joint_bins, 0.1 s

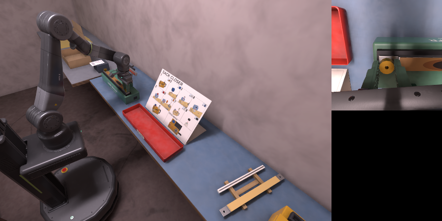R joints -25 36 86 0 58 -169, 534 150 114, 0 0 -100, -24 97 0, 26. Torso joints 412. Base. Camera 263 -784 787, 40 62 -68, 86 -52 4

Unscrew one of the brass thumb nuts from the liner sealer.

128 128 128 128 128 128 95 128 128 128 128
